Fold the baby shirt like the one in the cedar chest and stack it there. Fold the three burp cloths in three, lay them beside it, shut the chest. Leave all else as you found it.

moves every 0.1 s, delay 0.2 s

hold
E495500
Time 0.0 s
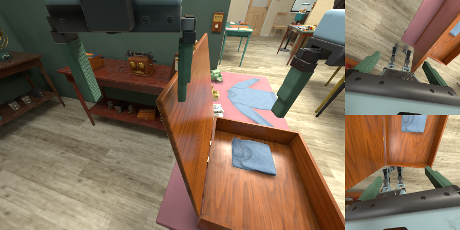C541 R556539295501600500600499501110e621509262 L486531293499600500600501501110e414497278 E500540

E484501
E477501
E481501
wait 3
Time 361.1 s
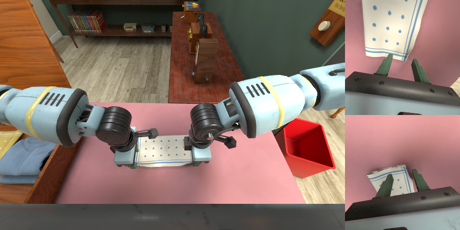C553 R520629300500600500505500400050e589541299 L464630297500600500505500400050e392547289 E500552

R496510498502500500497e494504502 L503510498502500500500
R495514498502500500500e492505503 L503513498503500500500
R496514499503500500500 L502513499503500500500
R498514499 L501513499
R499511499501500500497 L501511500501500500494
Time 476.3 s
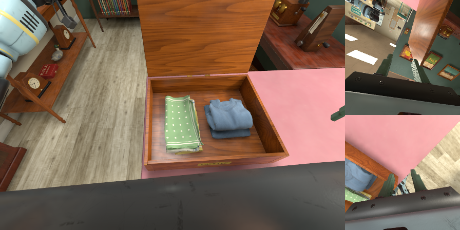C558 R618588299500600500583500444042e647547229 L460533370600500508492524597050e406551291 E495557

L499501519499490502500
L502500519500490503500
L505500518500490503500
L508500516499489503500
L509501515499489502500
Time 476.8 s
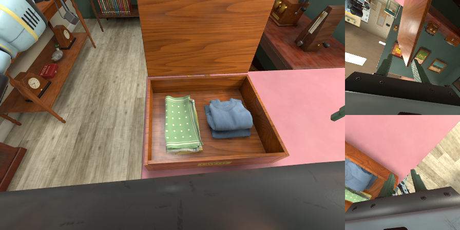C558 R618588299500600500583500444042e647547229 L459533380597505525475524594050e407549291 E495557

L511501512500491502500
L514501510500492502500
L519501508500495501500
L523501507500497501500
L526501506500498501500
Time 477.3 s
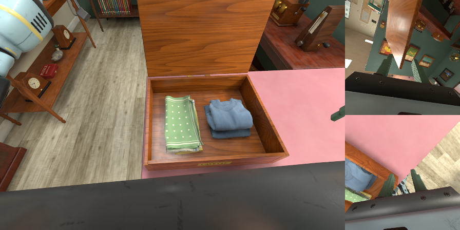C558 R618588299500600500583500444042e647547229 L467534387591509541458523588050e407551291 E495557

L525500505500498500500
L515501503
L505501501
hold
hold
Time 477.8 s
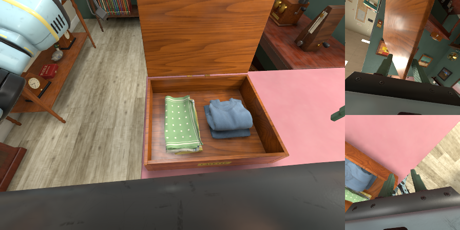C558 R618588299500600500583500444042e647547229 L476534389590509543456523587050e412551293 E495557

L500498494502501500494e492500497
L500497488504502500486
L499496484506503500500
L500496482507506499491
L500496481507508499500
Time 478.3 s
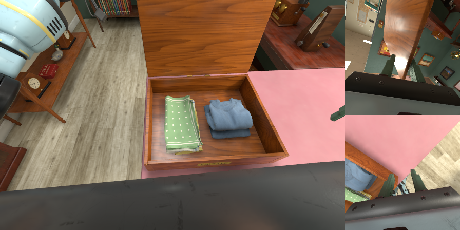C558 R618588299500600500583500444042e647547229 L476534386590508542457519588037e409551292 E495557

L501496479507510499490
L500496477508513499500
L500497475509514500500
L500498474509514500500
L500499472510513500500
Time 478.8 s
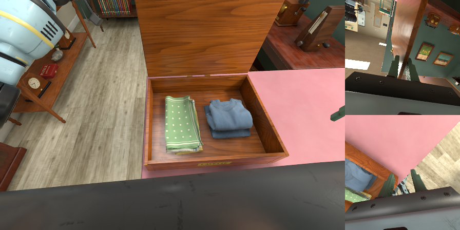C558 R618588299500600500583500444042e647547229 L476532375597501525475507597018e406556290 E495557

L500500471511510501500
L501501470511506501500
L501503469511502501500e478515486
L501504468511500501500e475516484
L501505467511500501500e478517483
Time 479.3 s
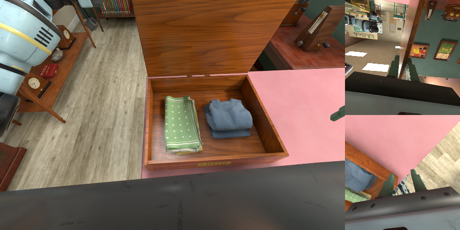C558 R618588299500600500583500444042e647547229 L477532358600500508492485599018e401562286 E495557

L502507466512501501500e481517482
L502508466513501501500e482516481
L502512466513500500500e482518481
L502513466513500500500
L502514466513500501500
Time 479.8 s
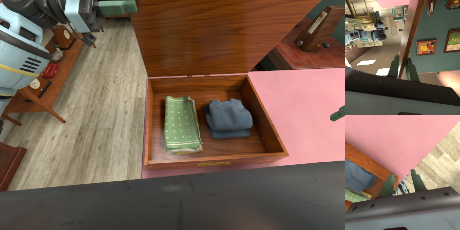C558 R618588299500600500583500444042e647547229 L478536341600500508493465593018e392570278 E495557

L502516467513500501500
L502518468513500501500
L502520469513500501500
L501521470513500501500
L502523471513500501500
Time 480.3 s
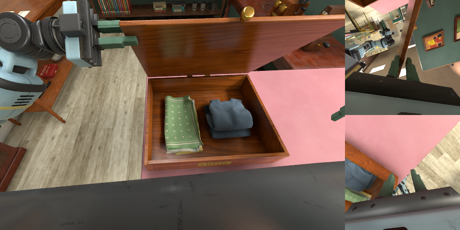C558 R618588299500600500583500444042e647547229 L480544323600500508493443582018e383579266 E495557

L502525472513500501500
L502526474513500501500
L501526476513501501500
L501527478513500500500
L501528479512500500500
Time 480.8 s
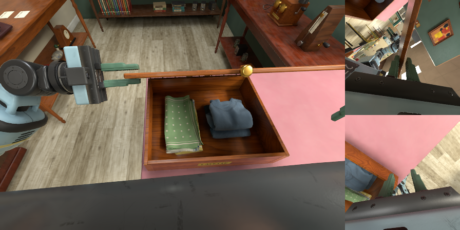C558 R618588299500600500583500444042e647547229 L481558306600501508495423563018e379590250 E495557

L501528480512500501500e498512475
L502528482511500501500e499510476
L502528484511500501500
L501527486511500501500
L501526488510500501500
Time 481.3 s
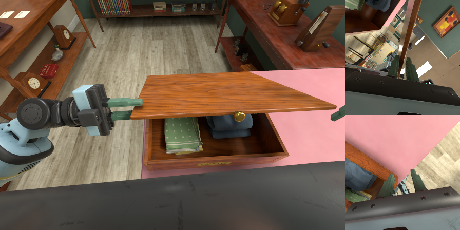C558 R618588299500600500583500444042e647547229 L482574296600500508497411545018e379598237 E495557

L501526489510500501500
L501525491509500500500
L501524492508500500500
L501523493508500501500
L500521494508500501500
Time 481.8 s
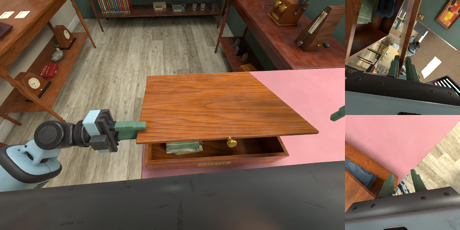C558 R618588299500600500583500444042e647547229 L482587290600500508498404529018e381603228 E495557

L500519496507500500500
L500518496506500500500
L500517497506500501500
L501514497505500500500
L501508499
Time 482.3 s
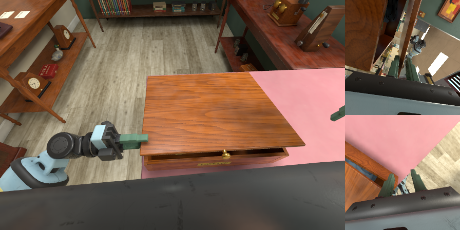C558 R618588299500600500583500444042e647547229 L482599287600500507499401515018e385608220 E495557

L500503500501500500500
L500500500
L500499500
L500499500500500501500
L499502500500500505500
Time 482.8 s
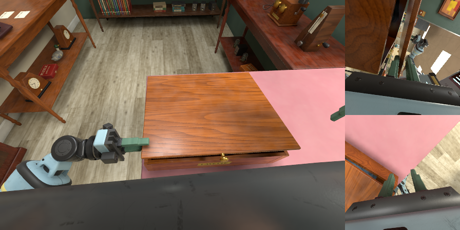C558 R618588299500600500583500444042e647547229 L483601287600500507499401512018e386609218 E495557

L499505500501501509504
L498505500501501513500
L497505500501501515506
L497504500501502516500
L498504499501502516503
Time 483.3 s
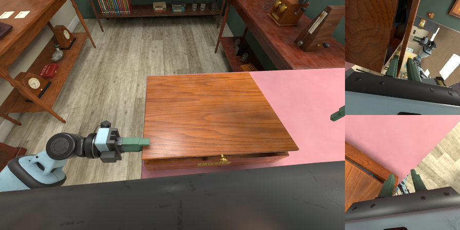C558 R618588299500600500583500444042e647547229 L482603287599516506515402511025e382605222 E495557

L498504499501501516500
L498504499501501516500
L499504500501501515500
L499504500501501514500
L499503499501501511500
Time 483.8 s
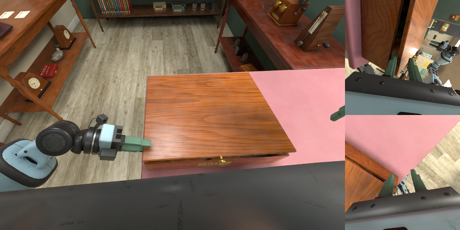C558 R618588299500600500583500444042e647547229 L481606286588547505547412508029e376596234 E495557

L498503499501500507500
L498503500501500504500
L498502500
L498502500501500500500
L497503500
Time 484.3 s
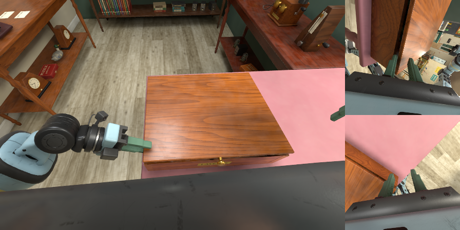C558 R618588299500600500583500444042e647547229 L480608286582558505557418507028e376595238 E495557

L497504500
L496505500
L495506500
L494507500
L491507499
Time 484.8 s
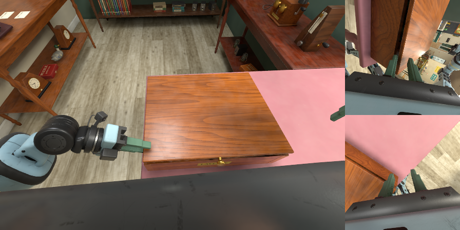C558 R617588299500600500583500444042e647547229 L480608286583556506556417505027e376595237 E495557

L487507499499500502506
L484500499
L481491499500500501510
L478485498
L476481497500500501506
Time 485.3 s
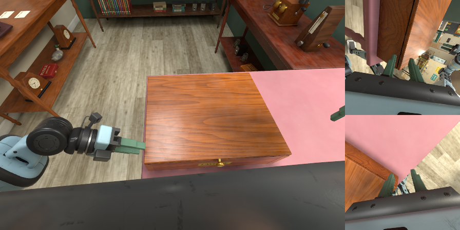C558 R618588299500600500583500444042e647547229 L474608286582557505557418506038e373592233 E495557

L477479498
L482480499
L490488499e491485497
hold
hold
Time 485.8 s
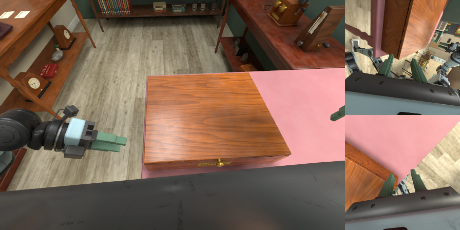C558 R618588299500600500583500444042e647547229 L463598285581558506558418506044e364579228 E495557

hold
L496493502500500503516
L492485503499500506500
L491481504499500508500
L490480504499500509500
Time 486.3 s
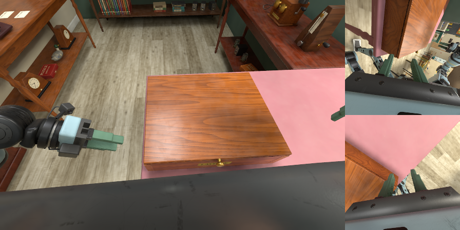C558 R618588299500600500583500444042e647547229 L462596285580560505560420506053e363578229 E495557

L490479504499500510500
L490479504499500510500
L491481503499500509500
L492483503499500507500
L495490502500500504500
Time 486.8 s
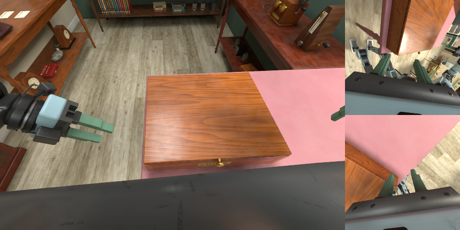C558 R618588299500600500583500444042e647547229 L455584287567574504574433508060e363571239 E495557

hold
hold
hold
hold
hold
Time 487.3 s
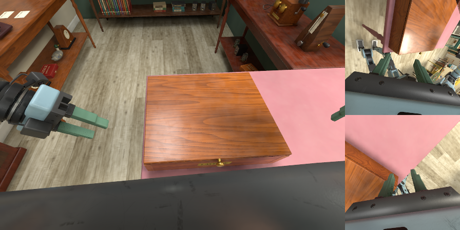C558 R618588299500600500583500444042e647547229 L454581288564577504576436508060e364570241 E495557

hold
hold
hold
hold
hold
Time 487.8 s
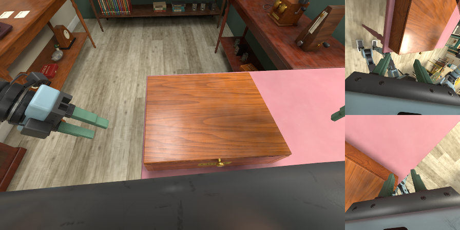C558 R618588299500600500583500444042e647547229 L454581288564577504576436508060e364570241 E495557

done
